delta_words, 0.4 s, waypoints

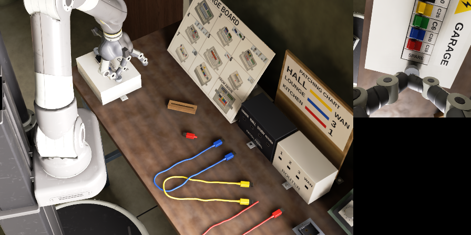R -202 1410 1302, 0 100 0, 71 0 70, 0, tips 0 -16 172, 30 102 173, 0 1 173, -30 101 173. Camera 1521, 0 79 62, 100 0 0

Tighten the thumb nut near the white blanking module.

R right 1 near 1 ccw 48t500521488i500491504m500471478r500492504
